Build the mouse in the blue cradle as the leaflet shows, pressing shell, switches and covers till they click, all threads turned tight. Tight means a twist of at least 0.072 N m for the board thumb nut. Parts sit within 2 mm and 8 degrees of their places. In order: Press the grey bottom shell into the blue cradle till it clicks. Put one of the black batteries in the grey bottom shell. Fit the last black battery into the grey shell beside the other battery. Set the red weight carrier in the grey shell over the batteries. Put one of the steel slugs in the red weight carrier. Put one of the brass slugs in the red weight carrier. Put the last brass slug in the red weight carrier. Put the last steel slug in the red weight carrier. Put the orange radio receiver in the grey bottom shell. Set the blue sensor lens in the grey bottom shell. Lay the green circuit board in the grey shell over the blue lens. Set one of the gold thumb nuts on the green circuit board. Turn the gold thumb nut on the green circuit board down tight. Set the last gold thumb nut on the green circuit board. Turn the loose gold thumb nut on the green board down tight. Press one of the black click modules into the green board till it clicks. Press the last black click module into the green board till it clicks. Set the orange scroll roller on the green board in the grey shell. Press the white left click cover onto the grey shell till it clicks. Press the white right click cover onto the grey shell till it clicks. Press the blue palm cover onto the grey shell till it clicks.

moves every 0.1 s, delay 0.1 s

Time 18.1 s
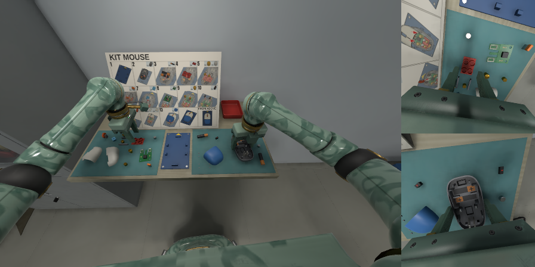C550 R543617331499600500598501522068e602579291 L431614340499600500501500400042e399578279 E494551

R468483499500460500500
R462491499500452500500
R459496499500449500500e469499518
R459498498500448500500e468498516
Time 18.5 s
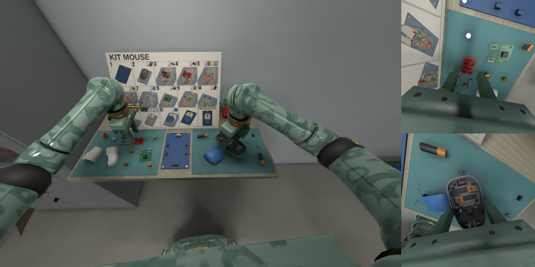C550 R527612330499600500562501579068e589578299 L431614340499600500501500400042e399578279 E494551

R459499498500448501500e466500512
R459499498500448501500e465500510
R458499498501447501500e464499509
R459499499501448501500e464498507
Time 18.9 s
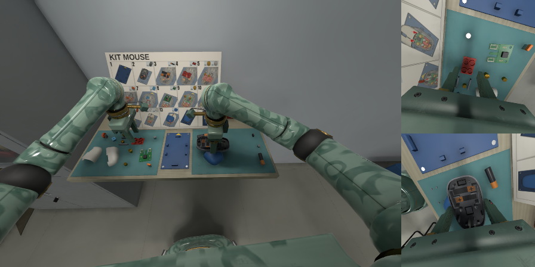C550 R508612330499600499486500599068e574577305 L431614340499600500501500400042e400578279 E494551

R459500499500448501500e462500504
R459499499501447501500e461500502
R459500498501447501500
R459501498501448500500e460500497
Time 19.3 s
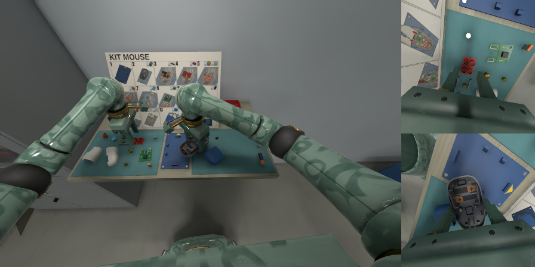C550 R490612329499600499419500558068e556577306 L431614340499600500501500400042e400578279 E494551

R463504499501454500500e463501494
R468507499500459501500
R479509499500473501500
R491508499501487501500
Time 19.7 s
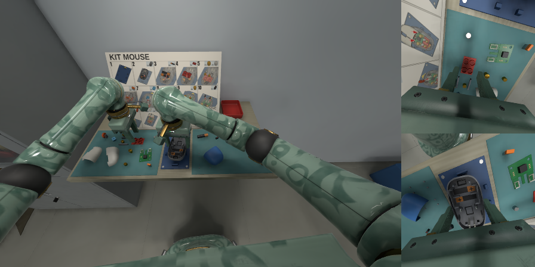C550 R477615329499600499400499504069e542578302 L431614340499600500501500400042e400578279 E494551

R497506500501495501500
hold
R500500500500500500500
hold
hold
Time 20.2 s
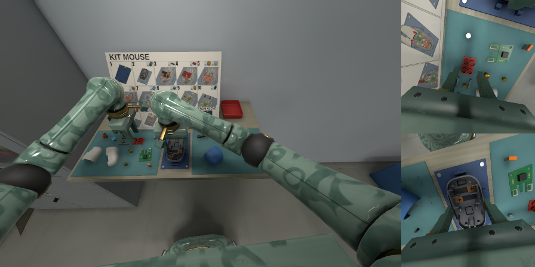C550 R476617329499600500400499499070e541579301 L431614340499600500501500400042e400578279 E494551

R501499499500500500490
hold
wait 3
R499501499
R499503499
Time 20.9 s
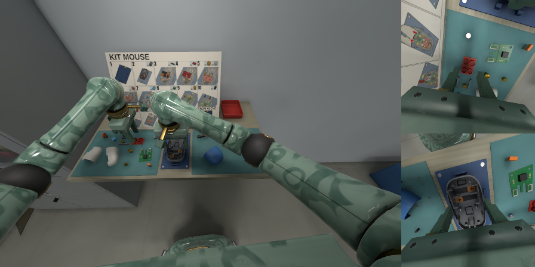C550 R476617329499600500400499499071e541579301 L431614340499600500501500400042e400578279 E494551

R500506499
R500507499
R500506499
R500504499
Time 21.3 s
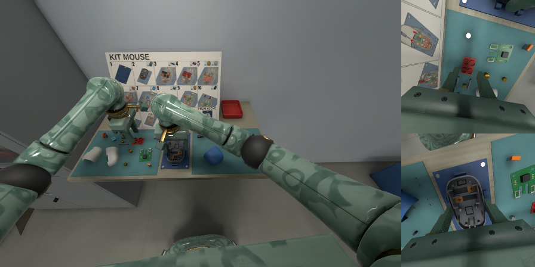C550 R476619329499600500400499499071e541581300 L431614340499600500501500400042e399578279 E494551

R500502500
hold
hold
hold
hold
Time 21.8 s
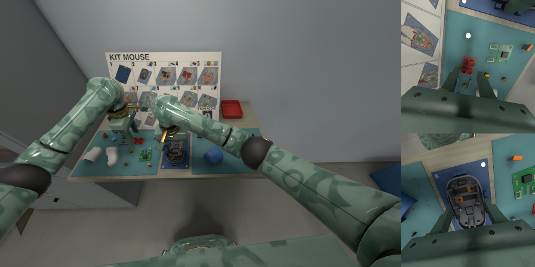C550 R475620329499600500400499499071e541581300 L431614340499600500501500400042e399578279 E494551

R500504499
R500506499
R500509499
R501512499
R501515499
R500516499
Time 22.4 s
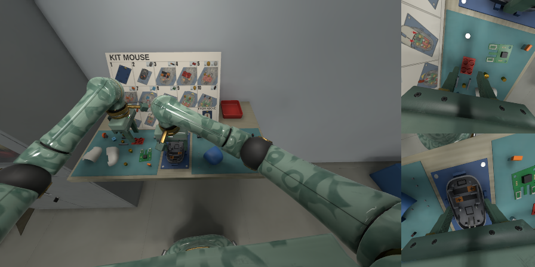C550 R475620329499600500400499499071e540581300 L431614340499600500501500400042e399578279 E494551

R500517499
hold
R499501502500500500500
L499501502
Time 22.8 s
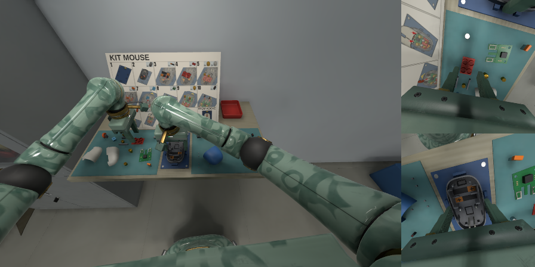C550 R475620329499600501400499499071e540581301 L431614340499600500501500400042e399578279 E494551

hold
hold
hold
R499501501
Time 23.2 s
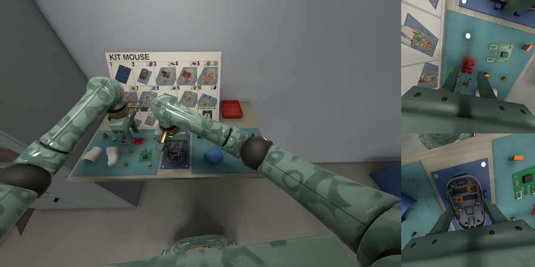C550 R475620329499600501400499499071e541581300 L431614340499600500501500400042e399578279 E494551

hold
R500500500
R501500499
hold
hold
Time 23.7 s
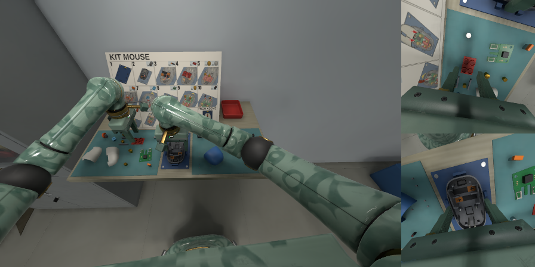C550 R476620329499600501400499499071e541581300 L431614340499600500501500400042e400578279 E494551

hold
hold
hold
R500499499
R501499499499500500500
R501498499
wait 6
R501498499499500500510
R501498499499500500506
hold
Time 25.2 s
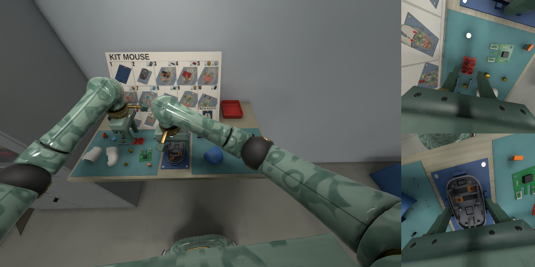C550 R476620328499600500400499499077e541581300 L431614340499600500501500400042e400578279 E494551

hold
R500497500
R500493500
R504488502500505500500
